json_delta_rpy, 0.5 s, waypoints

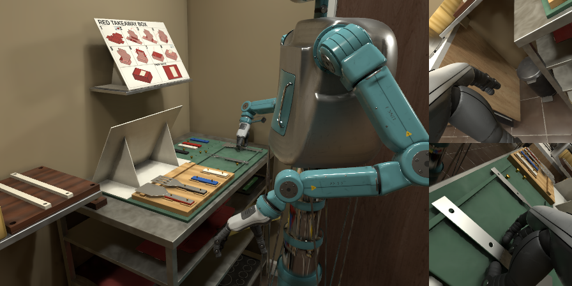R 185 -526 871, 0 0 -100, 50 87 0, 20, tips 17 23 106, 17 72 107, 6 44 74. L 270 330 904, 0 0 -100, -100 0 0, 96, tips 15 12 123, 21 -106 124, 4 -106 125. Base. Camera 347 1008 1432, -1 -95 -32, -100 1 0

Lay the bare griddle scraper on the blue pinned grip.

{"right": {"grip": 0.12, "thumb": {"thumb_x": 1.0, "thumb_y": 5.0, "thumb_z": 0.0}, "index": {"index_x": 0.7, "index_y": -8.4, "index_z": 0.1}, "middle": {"middle_x": 0.0, "middle_y": 0.0, "middle_z": 0.1}}, "left": {"position": {"x": 0.1, "y": 0.0, "z": -0.1}}, "base": {"forward": -0.1, "left": -0.2, "turn_left": 0.0}}
